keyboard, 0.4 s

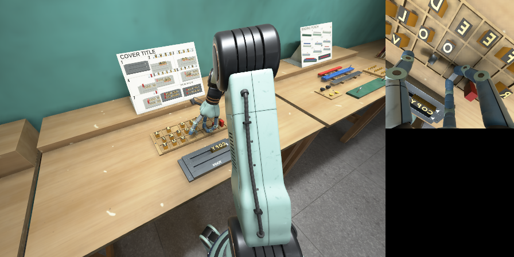R 59 543 570, -17 98 -9, 83 19 53, 63, tips 0 -82 147, 16 9 147, -16 8 147. Base. Camera 577, 0 69 72, 100 0 0

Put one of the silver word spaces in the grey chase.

> d1 r22 s13 i1 e1 j1 x15
